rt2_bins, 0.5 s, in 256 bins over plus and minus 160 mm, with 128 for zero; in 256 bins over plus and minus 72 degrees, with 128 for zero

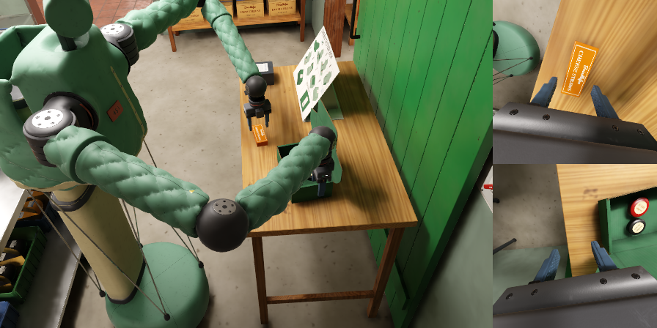R 796 -33 191, 0 0 -100, -29 96 0, 60. L 538 412 77, 0 -1 -100, 93 37 0, 65. Base. Camera 749 -1006 1263, -14 70 -70, 99 13 -7

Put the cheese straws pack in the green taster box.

0 129 128 128 128 128 128 116 128 132 125 128 128 125 105 128 128 128
